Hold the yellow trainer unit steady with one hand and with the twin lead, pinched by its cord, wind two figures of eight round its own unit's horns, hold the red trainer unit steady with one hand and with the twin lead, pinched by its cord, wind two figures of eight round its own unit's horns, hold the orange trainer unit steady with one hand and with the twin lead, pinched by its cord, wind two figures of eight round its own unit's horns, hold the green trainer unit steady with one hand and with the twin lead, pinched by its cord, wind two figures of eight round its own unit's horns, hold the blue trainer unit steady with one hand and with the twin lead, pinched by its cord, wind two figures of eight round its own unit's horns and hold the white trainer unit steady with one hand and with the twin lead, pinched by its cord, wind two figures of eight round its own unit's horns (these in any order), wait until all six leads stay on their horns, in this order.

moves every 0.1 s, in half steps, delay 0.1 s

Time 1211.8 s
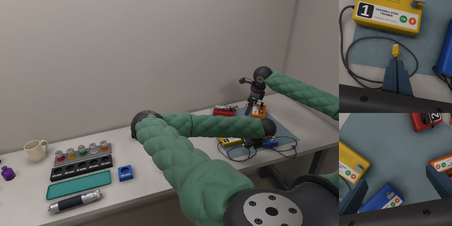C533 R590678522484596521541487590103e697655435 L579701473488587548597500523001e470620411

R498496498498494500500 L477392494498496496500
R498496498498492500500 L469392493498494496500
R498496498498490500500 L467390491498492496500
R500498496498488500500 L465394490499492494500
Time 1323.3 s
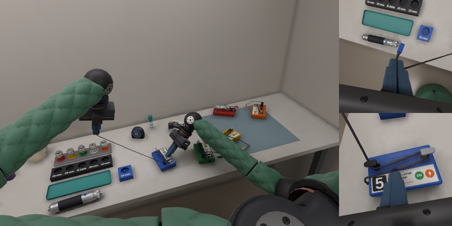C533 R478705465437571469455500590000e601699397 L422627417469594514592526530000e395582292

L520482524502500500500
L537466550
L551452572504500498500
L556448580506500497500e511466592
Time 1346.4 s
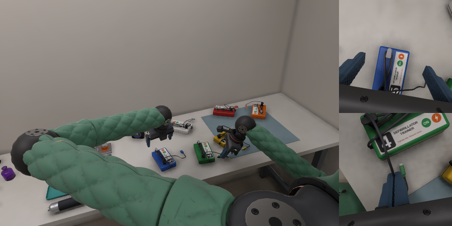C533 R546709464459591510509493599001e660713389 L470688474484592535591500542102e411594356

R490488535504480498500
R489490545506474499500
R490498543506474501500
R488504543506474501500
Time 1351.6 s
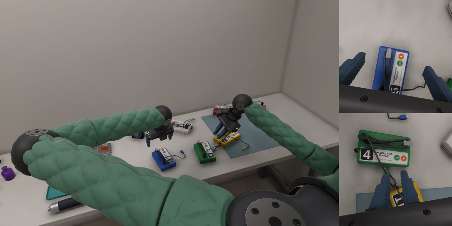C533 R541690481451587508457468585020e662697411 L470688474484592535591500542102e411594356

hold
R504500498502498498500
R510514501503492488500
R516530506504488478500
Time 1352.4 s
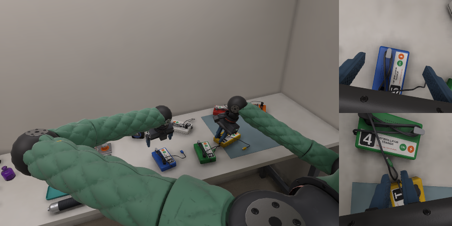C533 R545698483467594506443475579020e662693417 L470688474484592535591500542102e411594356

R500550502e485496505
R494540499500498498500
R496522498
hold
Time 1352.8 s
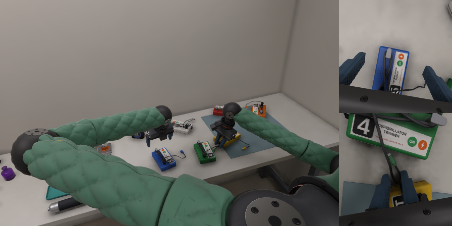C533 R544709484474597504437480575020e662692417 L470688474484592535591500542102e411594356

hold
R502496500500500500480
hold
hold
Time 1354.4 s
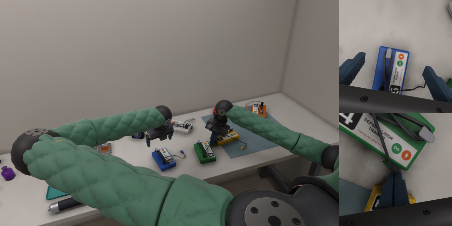C533 R537710492474597501417477551001e656685425 L470688474484592535591500542102e411594356

hold
R498498498500500500513
R496494496
R498478496
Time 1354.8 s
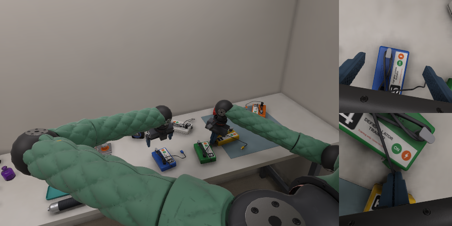C533 R537710492475597501417477550001e656685425 L470688474484592535591500542102e411594356

R502458496500500502510
R505436494495498506500
R503422488491498507500e490480519
R500418480485496513500e488484517
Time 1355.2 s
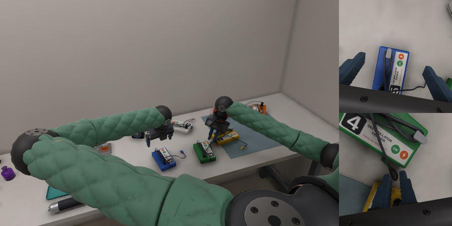C533 R537702491473596500417477550015e656684426 L470688474484592535591500542102e411594356

R497418474478494516504
R495432471476494520500
R495446471476494522503
R497456470476494522500
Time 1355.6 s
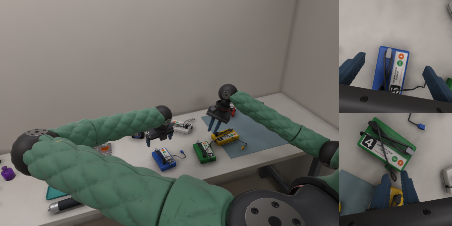C533 R536687486463592487418474551019e654682428 L470688474484592535591500542102e411594356

R497458472476494520500
R500472482485496513500
R501488492
hold
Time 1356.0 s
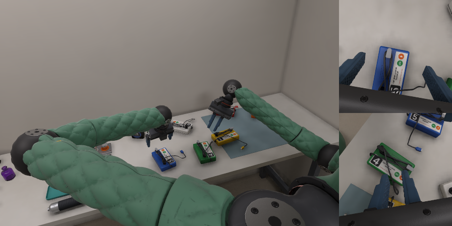C533 R535679481452583472419471552022e652685426 L470688474484592535591500542102e411594356

hold
hold
hold
R500498498
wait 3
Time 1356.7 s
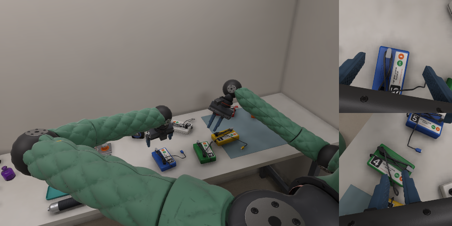C533 R534679481452583471419471552022e652685425 L470688474484592535591500542102e411594356

R530496525512492501500
R557494554524482500500
R570492567528478499500
R568494567528478499500
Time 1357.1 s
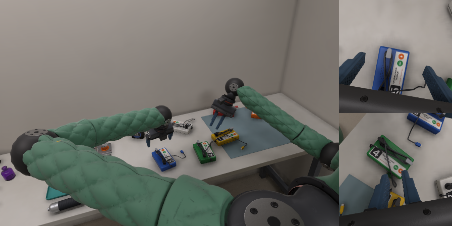C533 R540679487454585476416467544022e657682427 L470688474484592535591500542102e411594356

R568494567528478499500
R566492565528478497500
R568492567529478495500
R568492567529478495500
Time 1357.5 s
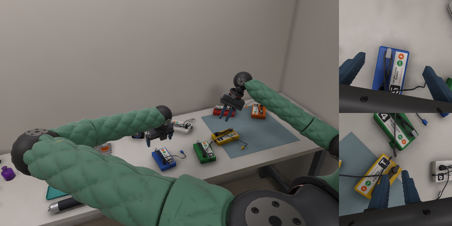C533 R554678501458590486410462522022e667675432 L470688474484592535591500542102e411594356

R569494569529478495500
R568494567527476495500
R567494569527476493500
R568498567527476493500
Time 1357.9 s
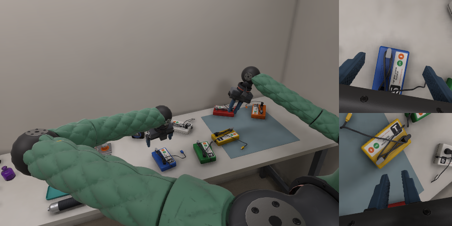C533 R568677515463593498407463499022e676668435 L470688474484592535591500542102e411594356

R566500565525478492500
R569504569527478491500
R567508569527476489500
R567512569525476489500e521470510
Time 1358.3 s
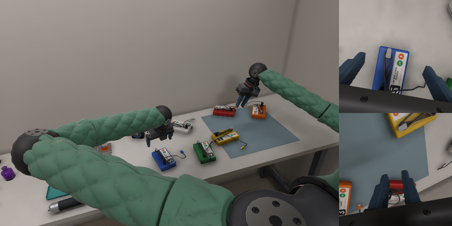C533 R580678528468594508407470480022e684662437 L470688474484592535591500542102e410594356

R566512567523476488500
R568514567525478489500
R566514567526478487500
R567512569524476486500
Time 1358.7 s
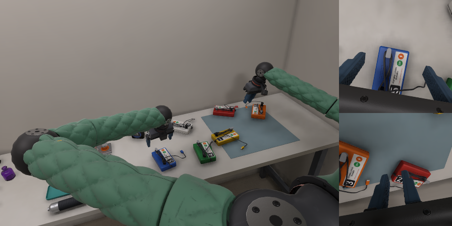C533 R596682545474594522411486456022e691656437 L470688474484592535591500542102e410594356

R564512565522478486500
R560514560522480486500
R551510551520482486500
R538504538515486489500
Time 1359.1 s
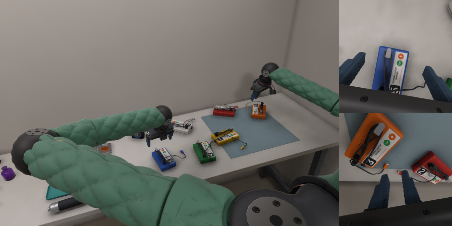C533 R608685557479592532418501443022e694653438 L471688474484592535591500542102e410594356

R524500523
hold
hold
hold
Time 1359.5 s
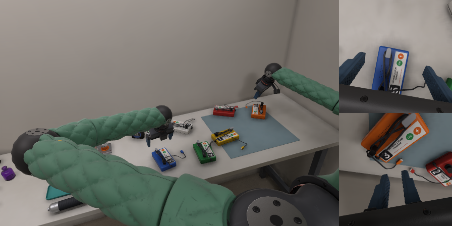C533 R615686565481591538423511437022e695651438 L471688474484592535591500542102e410594356

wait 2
R498498498
hold
R498496498
hold
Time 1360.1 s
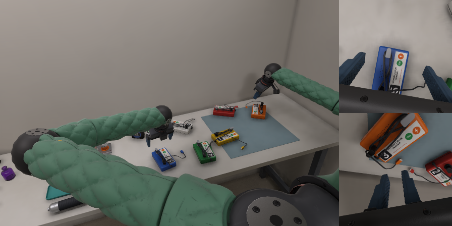C533 R615686565481591538423511437022e695651438 L471688474484592535591500542102e410594356

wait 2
R500512516497494494500
R499528534491488487500
R496534544489486485500
R495534546489484485500
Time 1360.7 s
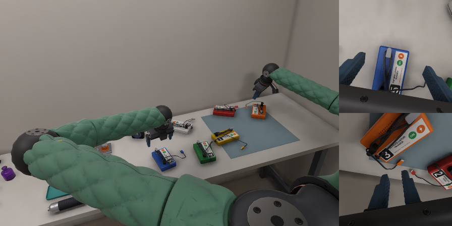C533 R614688567483592536425512434022e690650441 L471687473484592535591500542102e410594356

R498532542489486487500
R500528538491486487500
R502516522495492491500
hold
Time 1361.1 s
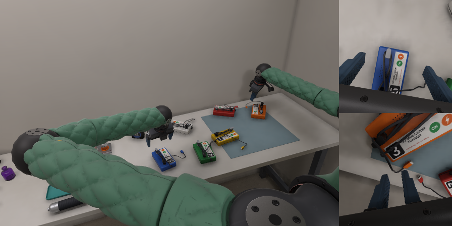C533 R614697578490596525435513425022e674644448 L470688474484592535591500542102e410594356

hold
hold
R497524506500500500497 L502496498
R493548513
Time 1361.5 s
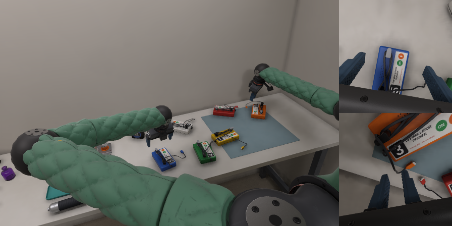C533 R614698579491597524436513424022e672643449 L470688474484592535591500542102e410594356

R491550511
R495534508
R500516502 L500496498
hold
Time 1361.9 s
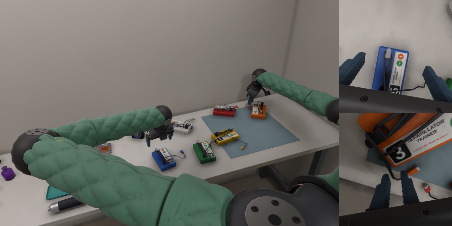C533 R612707582491597524436513424019e665644450 L470688474484592535591500542102e410594356

L502496496
R502496496500500500481
hold
hold
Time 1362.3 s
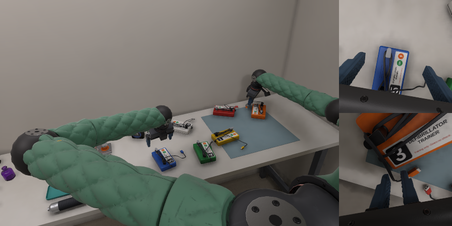C533 R612708582491597524436513424019e664645450 L471688474484592535591500542102e410594356

hold
R502496496
hold
hold
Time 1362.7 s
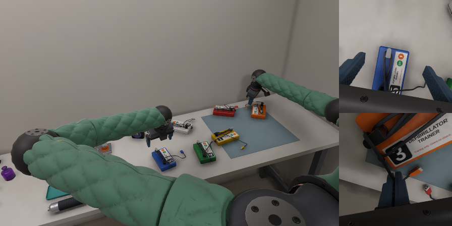C533 R612708582491597524436513424001e664645450 L470688474484592535591500542102e410594356

hold
hold
hold
R502496496
R504496496
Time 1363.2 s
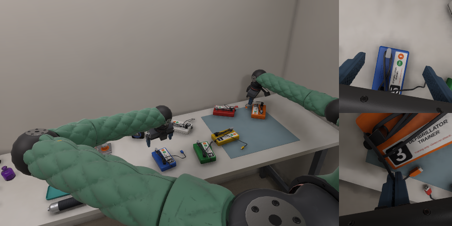C533 R612708582491597524436513424001e664645450 L470688474484592535591500542102e410594356

hold
hold
hold
R499472492502492498500
